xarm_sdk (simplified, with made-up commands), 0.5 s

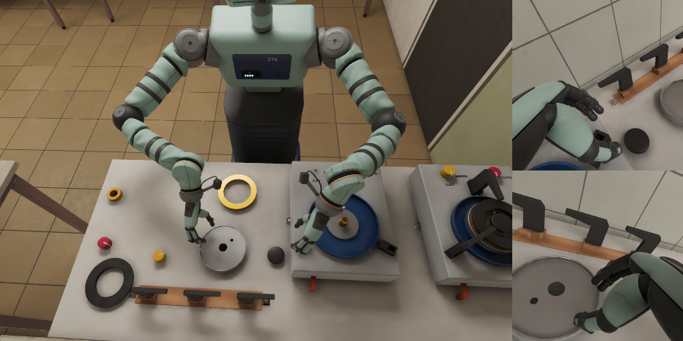R 648 -147 843, 17 40 -90, 91 -41 0, 42, tips 12 12 104, 18 66 105, 4 67 105. L 679 109 928, -6 -42 -90, -99 12 1, 42, tips 13 -12 104, 18 -67 105, 4 -66 105. Base. Camera 933 43 1673, -52 -6 -85, -5 100 -4
right.set_servo_cartesian([648.1, -147.0, 842.8, -179.9, -25.6, 66.0])
right.set_gripper_position(441)
right.move_thumb(12.4, 12.1, 104.5)
right.move_index(17.7, 66.4, 105.3)
right.move_middle(3.6, 66.6, 105.2)
left.set_servo_cartesian([679.3, 109.4, 928.5, 179.2, -25.3, -96.8])
left.set_gripper_position(443)
left.move_thumb(13.1, -12.0, 104.1)
left.move_index(17.8, -66.8, 104.9)
left.move_middle(3.7, -66.4, 105.1)
base.move(0.0, 0.0, 0.0)

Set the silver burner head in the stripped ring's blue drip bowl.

right.set_servo_cartesian([651.7, -178.2, 834.7, -179.9, -26.0, 64.3])
right.set_gripper_position(438)
right.move_thumb(12.7, 11.9, 104.5)
right.move_index(17.5, 66.7, 105.3)
right.move_middle(3.6, 66.3, 105.2)
left.set_servo_cartesian([701.5, 12.7, 859.0, 179.9, -25.6, -102.3])
left.set_gripper_position(444)
left.move_thumb(13.0, -11.9, 104.1)
left.move_middle(3.7, -66.3, 105.1)
base.move(0.1, 0.0, 0.0)
